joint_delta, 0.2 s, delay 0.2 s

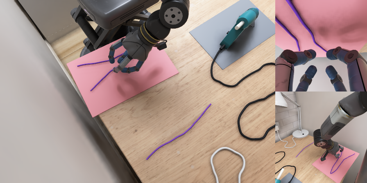R joints -91 34 110 -47 60 93, 160 335 935, 64 -15 -75, 69 56 46, 27, tips 0 -20 123, 20 0 123, 0 20 123, -19 0 123. Torso joints 224. Camera 271 598 1515, -18 -26 -95, -82 57 0

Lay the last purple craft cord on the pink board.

R488555344490515364501t500500499i500500500m500499500r500500499
